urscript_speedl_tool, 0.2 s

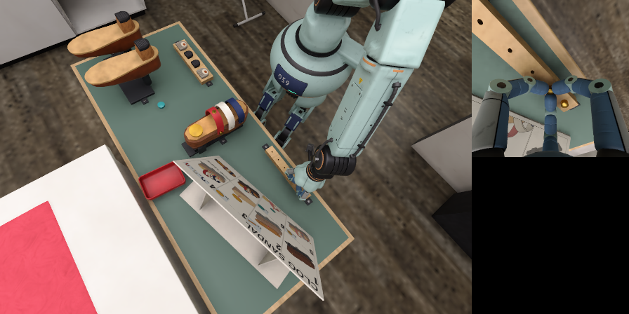R 267 726 174, -1 100 0, 82 1 -57, 7, tips 0 -11 132, 10 5 132, -10 6 132. Base. Camera 746, 7 94 35, 100 -7 0

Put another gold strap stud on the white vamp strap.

speedl(in_tool([0.000, 0.000, 0.000, 0.00, 0.00, 0.00]), a=5)
rq_move(255)
set_thumb([0.000, 0.000, 0.000])
set_index([0.000, 0.000, 0.000])
set_middle([-0.002, -0.005, 0.004])
set_base([0.000, 0.000, 0.00])
